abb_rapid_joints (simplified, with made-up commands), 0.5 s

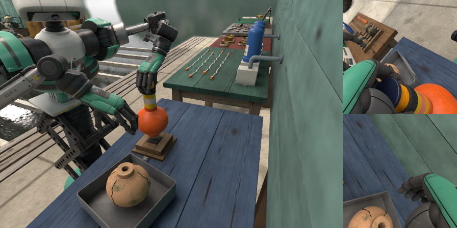R joints 61 57 -39 119 71 -79 15, 491 -168 1009, 1 0 -100, 82 57 1, 80, tips 15 -1 124, 21 95 126, 3 94 126, -12 95 121, -27 94 107. L joints 115 51 -100 107 130 -66 -53, 422 81 1019, 0 1 -100, 21 98 1, 42, tips 16 -18 124, 21 -75 125, 4 -76 125, -12 -68 122, -27 -87 110. Torso joints 236. Base. Camera 868 -473 1335, -45 72 -53, 86 51 -3
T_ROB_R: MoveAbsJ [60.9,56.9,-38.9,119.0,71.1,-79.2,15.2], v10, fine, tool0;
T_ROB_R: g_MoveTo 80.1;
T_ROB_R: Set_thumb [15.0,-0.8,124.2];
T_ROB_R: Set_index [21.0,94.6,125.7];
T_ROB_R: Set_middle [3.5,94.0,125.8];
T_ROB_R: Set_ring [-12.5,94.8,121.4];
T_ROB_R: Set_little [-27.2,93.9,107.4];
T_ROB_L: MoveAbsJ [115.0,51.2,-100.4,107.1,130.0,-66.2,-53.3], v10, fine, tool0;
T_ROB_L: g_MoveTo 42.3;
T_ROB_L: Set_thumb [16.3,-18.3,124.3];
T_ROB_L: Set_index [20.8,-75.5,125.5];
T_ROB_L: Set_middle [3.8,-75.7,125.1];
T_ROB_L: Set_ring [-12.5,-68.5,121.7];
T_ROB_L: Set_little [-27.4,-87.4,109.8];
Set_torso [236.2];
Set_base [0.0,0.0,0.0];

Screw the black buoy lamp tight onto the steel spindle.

T_ROB_R: MoveAbsJ [60.9,56.9,-38.9,119.1,71.1,-79.2,15.3], v10, fine, tool0;
T_ROB_R: Set_thumb [15.1,-0.8,124.2];
T_ROB_R: Set_index [21.2,94.4,125.6];
T_ROB_R: Set_middle [3.5,94.2,125.8];
T_ROB_R: Set_ring [-12.4,94.0,121.8];
T_ROB_R: Set_little [-27.5,96.0,107.2];
T_ROB_L: MoveAbsJ [109.1,34.5,-95.3,87.7,136.1,-97.2,-96.7], v200, fine, tool0;
T_ROB_L: g_MoveTo 27.7;
T_ROB_L: Set_thumb [16.4,-48.1,115.4];
T_ROB_L: Set_index [20.7,-56.5,120.5];
T_ROB_L: Set_middle [4.6,-64.2,122.2];
T_ROB_L: Set_ring [-12.5,-68.4,121.7];
T_ROB_L: Set_little [-27.4,-89.4,108.8];
Set_base [0.0,-0.1,0.0];
